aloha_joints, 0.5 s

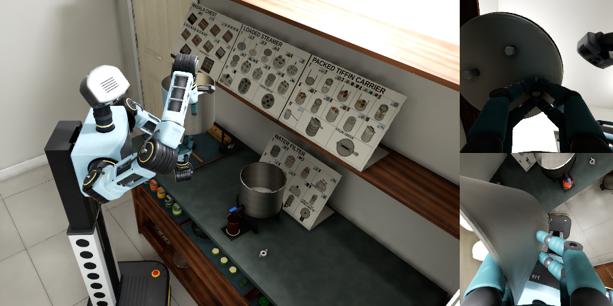R joints 129 19 -72 77 -51 107 -13, 365 -8 608, 1 30 -95, 0 -95 -30, 0, tips 18 -7 129, 19 7 131, -19 8 131, -19 -5 130. L joints 39 27 -78 111 44 88 73, 327 49 479, 0 2 100, -87 -50 1, 0, tips 18 7 131, 19 -8 131, -19 -8 130, -19 7 130. Torso joints 812. Base. Camera 398 -1142 1317, 9 78 -62, 100 -7 5
[0.685, 0.479, -1.356, 1.936, 0.767, 1.543, 1.274, 0.00, 0.018, 0.007, 0.131, 0.019, -0.008, 0.131, -0.019, -0.008, 0.130, -0.019, 0.007, 0.130, 2.251, 0.339, -1.253, 1.344, -0.885, 1.871, -0.235, 0.00, 0.018, -0.007, 0.129, 0.019, 0.007, 0.131, -0.019, 0.008, 0.131, -0.019, -0.005, 0.130, 0.812, 0.000, 0.000, 0.000]

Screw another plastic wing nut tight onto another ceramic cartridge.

[0.534, 0.444, -1.212, 1.933, 0.656, 1.465, 0.590, 0.00, 0.018, -0.007, 0.124, 0.019, 0.015, 0.118, -0.019, 0.014, 0.117, -0.019, -0.014, 0.118, 2.243, 0.361, -1.236, 1.350, -0.873, 1.849, -0.232, 0.00, 0.019, 0.019, 0.111, 0.019, -0.034, 0.095, -0.019, -0.032, 0.097, -0.019, 0.033, 0.096, 0.813, 0.000, 0.000, 0.000]
